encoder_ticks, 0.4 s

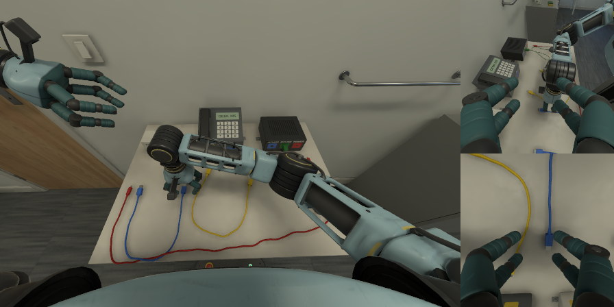R joints 60 -11 -74 81 57 -103 -6, 357 145 80, -2 3 -100, 0 100 3, 43, tips 19 -30 131, 19 30 131, -19 30 131, -19 -30 131. L joints 43 73 -11 108 -49 89 -133, 410 241 372, 9 -82 -57, -99 -13 2, 51, tips 19 33 131, 19 -34 131, -19 -34 131, -19 34 131. Torso joints 679. Base. Head -2 53. Camera 128 1 571, 60 -2 -80, -3 -100 0
2729,1923,1203,2973,2702,878,1980,43,19,-30,131,19,30,131,-19,30,131,-19,-30,131,2541,2875,1924,3272,1496,3062,540,51,19,33,131,19,-34,131,-19,-34,131,-19,34,131,679,0,0,2048,2028,2651

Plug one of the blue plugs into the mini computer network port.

2782,1836,1122,2836,2777,952,1989,43,19,-30,131,19,30,131,-19,30,131,-19,-30,131,2542,2874,1923,3273,1496,3061,541,51,19,34,131,19,-34,131,-19,-34,131,-19,34,131,679,0,0,2048,2027,2650
